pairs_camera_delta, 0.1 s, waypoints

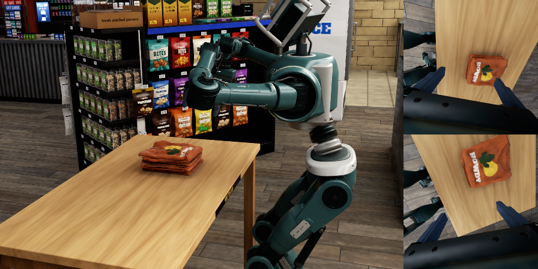R 57 -149 1915, -18 93 31, -91 -28 30, 110. L -6 -94 1737, -16 91 38, -91 -29 29, 110. Base. Camera 688, -2 -96 -29

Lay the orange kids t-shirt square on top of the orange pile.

done
